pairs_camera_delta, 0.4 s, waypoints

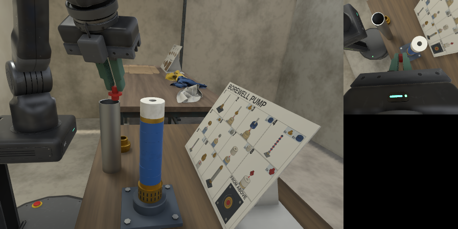R -108 -60 418, 2 65 76, 99 10 -12, 11. Base. Camera 1129, 6 -94 -33

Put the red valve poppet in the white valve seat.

position x=+68 y=-18 z=+26 rotation rx=+0.8 ry=-7.9 rz=-2.8 grip=-11
